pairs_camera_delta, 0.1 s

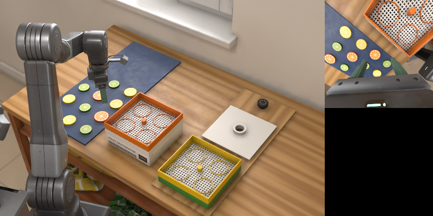R -212 -55 1838, 4 73 68, 13 67 -73, 70. Base. Camera 1352, -4 -73 -68

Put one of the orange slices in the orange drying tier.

position x=-22 y=+15 z=+33 rotation rx=+0.3 ry=-0.1 rz=+0.1 | base forward=+0 left=+0 turn_left=+0.0
